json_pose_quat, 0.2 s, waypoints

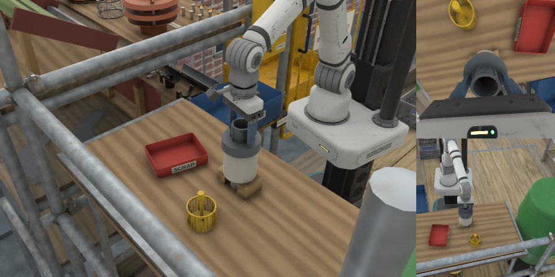R 551 144 214, -2 -1 -100, 3 -100 1, 72. Camera 1071 851 866, -40 -68 -61, -86 52 -1
{"arm": {"position": [0.551, 0.144, 0.214], "rotation": [0.003, 1.000, 0.014, -0.008], "gripper": 0.072}}

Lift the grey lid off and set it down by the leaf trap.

{"arm": {"position": [0.551, 0.144, 0.213], "rotation": [0.006, 0.987, -0.162, -0.007]}}
